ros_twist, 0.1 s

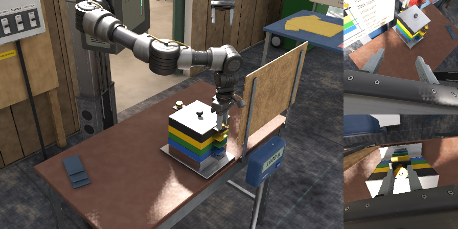R 624 -249 226, 1 -1 -100, -28 -96 0, 29. L 488 210 479, 20 -67 -71, -96 -28 0, 71. Base. Camera 852 -1424 1049, -29 78 -55, 93 36 1

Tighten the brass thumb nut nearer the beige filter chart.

right_twist: {linear: {x: 0.000, y: 0.000, z: 0.000}, angular: {x: 0.00, y: 0.00, z: 0.00}}
right_gripper: {position: 0.024}
left_twist: {linear: {x: 0.000, y: 0.000, z: 0.000}, angular: {x: 0.00, y: 0.00, z: 0.00}}
left_gripper: {position: 0.071}
cmd_vel: {linear: {x: 0.000, y: 0.000}, angular: {z: 0.00}}
